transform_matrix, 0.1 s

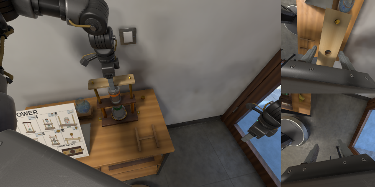R 562 -358 122, 0 0 -100, 84 -54 0, 62. L 495 315 308, 0 0 -100, 84 54 0, 72. Base. Head 21 49. Camera 122 28 745, 61 23 -76, 36 -93 0
right matrix: 0.543 0.840 0.003 0.562 0.840 -0.543 -0.002 -0.358 -0.001 0.003 -1.000 0.122; gripper: 0.062
left matrix: -0.539 0.842 0.002 0.495 0.842 0.539 0.000 0.315 -0.001 0.002 -1.000 0.308; gripper: 0.072
base: 0.000 0.000 0.000
head: 0.368 0.862

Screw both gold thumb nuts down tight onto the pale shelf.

left matrix: -0.539 0.842 0.002 0.495 0.842 0.539 0.000 0.315 -0.001 0.002 -1.000 0.313
